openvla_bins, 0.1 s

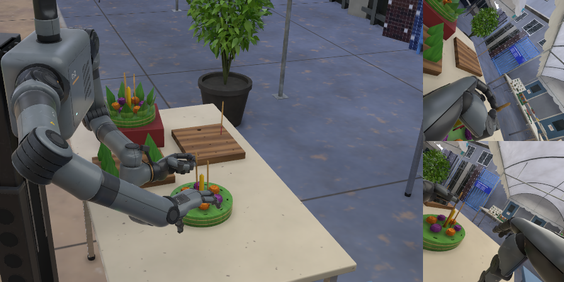R -46 206 1460, 28 59 76, 70 -67 26, 96, tips 17 -13 122, 29 106 123, 6 107 125, -18 107 121. L -47 72 1679, 100 5 -6, -7 26 -96, 0, tips 17 -36 108, 24 -51 110, 6 -44 64, -13 -42 56. Base. Camera 1038, 3 -88 -47

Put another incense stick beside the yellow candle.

128 128 128 128 128 128 255 128 128 128 128 128 128 128 128 128 128 128 128 128 128 128 129 128 129 1 128 128 128 128 128 128 128 128 128 128 128 128 128 128 128
